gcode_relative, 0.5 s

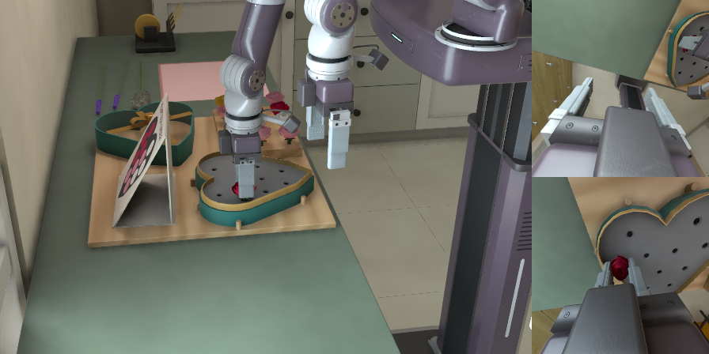R 423 74 76, -1 -1 -100, -1 -100 1, 29. L 316 251 240, -1 0 -100, 10 -100 0, 94. Base. Camera 586 1282 769, -14 -86 -48, -99 16 1

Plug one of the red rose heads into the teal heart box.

T1 G91 G1 X-1.4 Y-0.2 Z0.0 A0.0 B0.0 C0.0 S42.2
